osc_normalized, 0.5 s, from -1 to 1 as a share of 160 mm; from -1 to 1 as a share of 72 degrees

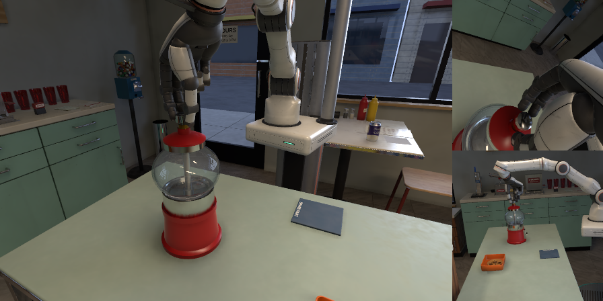R 690 101 328, 0 0 -100, -33 -95 0, 38, tips 21 36 176, 34 95 177, 9 96 177, -14 57 91, -30 55 83. Base. Camera 1019 505 450, -70 -61 -38, -65 76 -1

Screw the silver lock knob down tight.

[0.002, -0.004, 0.007, -0.004, -0.002, 0.219, 0.44, 0.000, 0.000, 0.000, 0.000, 0.000, 0.000, 0.000, 0.000, 0.000, 0.000, 0.001, 0.008, 0.000, 0.000, 0.000, 0.000, 0.000, 0.000]
